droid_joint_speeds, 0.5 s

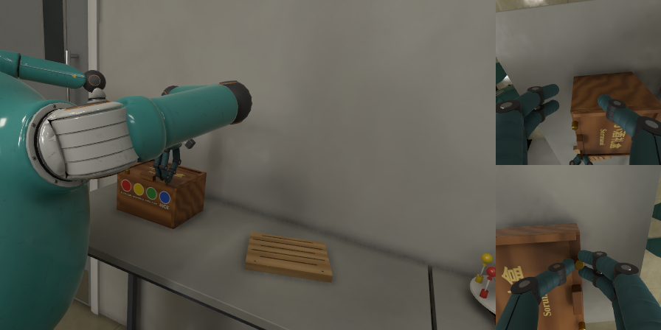R joints 103 37 -85 82 103 -82 -116, 487 -35 164, -5 0 -100, -100 -1 5, 3, tips 0 -13 145, 12 7 147, -12 7 146. L joints 93 69 -82 91 -67 74 30, 502 222 175, -3 -27 -96, 99 -14 0, 50, tips 0 34 145, 12 -33 147, -12 -33 147. Torso joints 478. Base. Camera -352 -644 541, 88 37 -29, 42 -90 12

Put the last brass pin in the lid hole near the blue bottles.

[-0.04, -0.02, -0.01, -0.02, -0.04, 0.03, -0.01, 1.00, 0.000, 0.000, 0.000, 0.000, 0.000, 0.000, 0.000, 0.000, 0.000, 0.00, 0.00, 0.00, 0.00, 0.00, 0.00, 0.00, 0.61, 0.000, 0.000, 0.000, 0.000, 0.000, 0.000, 0.000, 0.000, 0.000, 0.000, 0.000, 0.000, 0.000]
